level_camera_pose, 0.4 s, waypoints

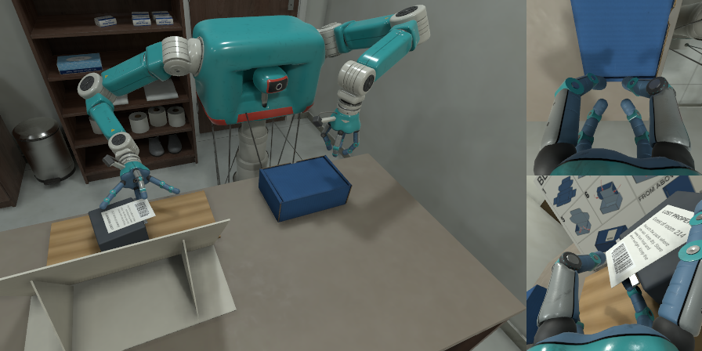R -278 624 599, 48 17 -86, -20 98 8, 32, tips 0 -23 123, 96 0 108, 0 23 123, -92 0 112. L 246 533 751, 0 100 1, -92 -1 40, 30, tips 0 22 123, 22 0 123, 0 -22 123, -22 0 123. Base. Camera 1531, 4 65 76, 100 -6 0
R431656400548517414480598508032t500500500i500500500m500500500r500500500 L561633438500600501408499540030t500500500i500500500m500500500r500500500 B500500500

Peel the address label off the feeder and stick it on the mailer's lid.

R431656399548517414480598508030t500503500i499500501m500498500r496500496 Li500500501m500500501r500500501
